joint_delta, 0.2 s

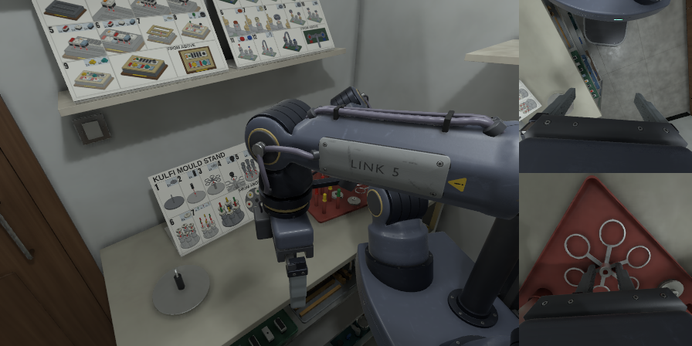R joints 86 43 -43 85 49 52 -116, -123 -644 22, 0 0 -100, 47 88 0, 37. L joints -41 20 0 86 -15 88 43, 376 24 376, 0 0 -100, 0 100 0, 110. Torso joints 587. Base. Camera 424 317 727, -5 -86 -51, -99 11 -9

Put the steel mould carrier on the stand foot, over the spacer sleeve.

R503498503504507496502463 B500500500
